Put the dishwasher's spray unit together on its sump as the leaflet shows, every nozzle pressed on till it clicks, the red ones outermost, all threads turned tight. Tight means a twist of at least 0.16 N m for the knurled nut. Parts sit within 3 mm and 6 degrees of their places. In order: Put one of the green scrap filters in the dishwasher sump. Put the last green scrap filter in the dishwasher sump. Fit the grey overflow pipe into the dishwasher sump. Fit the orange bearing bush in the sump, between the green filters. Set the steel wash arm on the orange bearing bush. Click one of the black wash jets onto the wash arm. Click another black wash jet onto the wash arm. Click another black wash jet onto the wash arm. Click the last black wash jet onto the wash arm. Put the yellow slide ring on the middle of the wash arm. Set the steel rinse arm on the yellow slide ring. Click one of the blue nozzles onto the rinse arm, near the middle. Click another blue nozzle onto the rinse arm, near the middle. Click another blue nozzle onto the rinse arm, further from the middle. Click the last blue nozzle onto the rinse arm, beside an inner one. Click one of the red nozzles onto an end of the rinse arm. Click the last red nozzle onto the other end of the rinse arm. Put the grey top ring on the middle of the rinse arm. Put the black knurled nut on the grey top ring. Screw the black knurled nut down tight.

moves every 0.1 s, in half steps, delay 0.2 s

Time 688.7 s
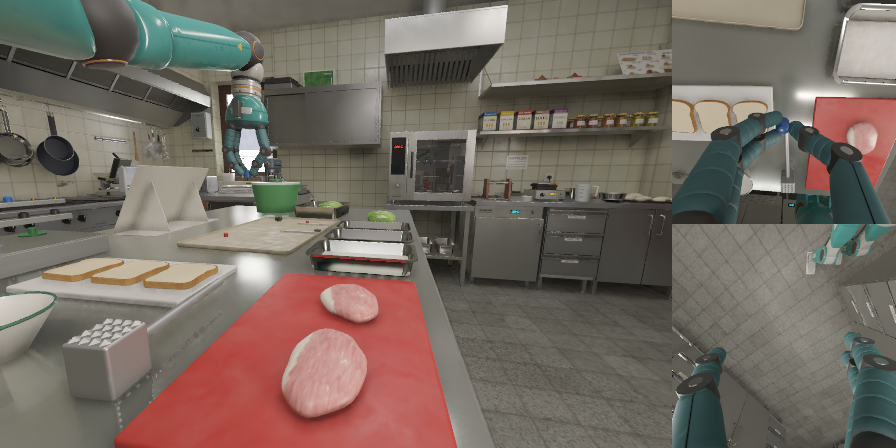C510 R627446196499600499429500571126t500425646i512574647m488574647e573412154 L448497405495600501597505478006t500513646i512490647m488490647e431457334

B474539496
B474539496
B474540495
B473541495
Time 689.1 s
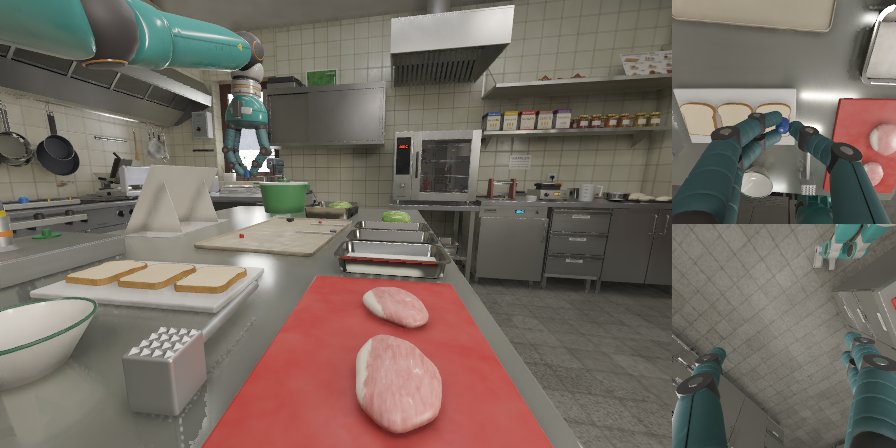C509 R627444196499600499430500571126t500425646i512574647m488574647e573411155 L450495407495600501597505477006t500513646i512490647m488490647e432455336

B473541496
B473541496
B473541496
B472541495
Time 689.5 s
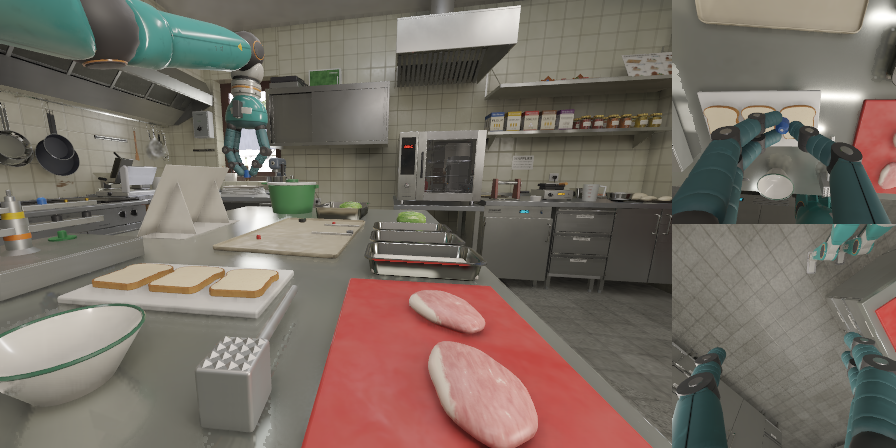C510 R629448199499600499428500570126t500425646i512574647m488574647e576415157 L447499406495600501598505479006t500513646i512490647m488490647e431460336

B472541495
B472542496
B473542496
B473541496
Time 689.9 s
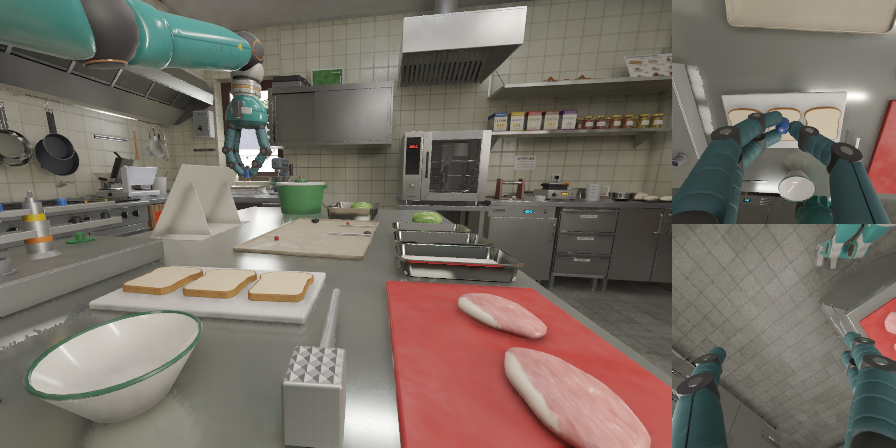C510 R628447194499600499430500571126t500425646i512574647m488574647e572414153 L450498404495600501597505477006t500513646i512490647m488490647e430458335

B473541495
B473541495
B473541496
B473541496
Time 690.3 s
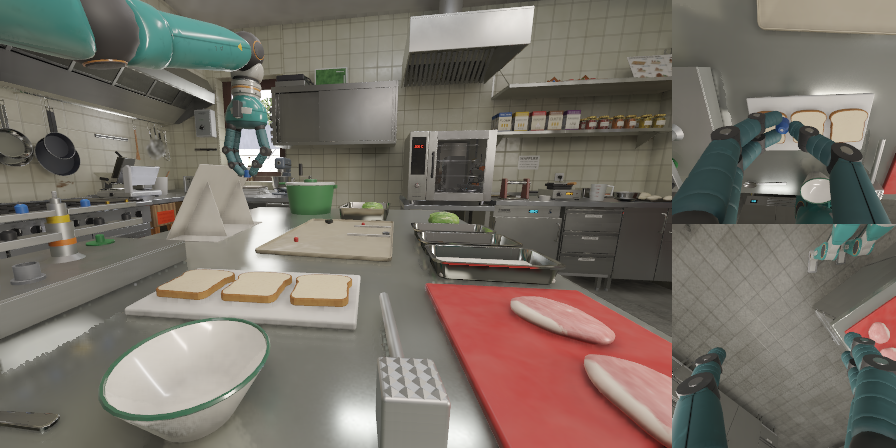C511 R626447198499600499430500571126t500425646i512574647m488574647e572414157 L448498408495600501597505477006t500513646i512490647m488490647e430458338

B473540496
B473540496
B474539496
B474539495
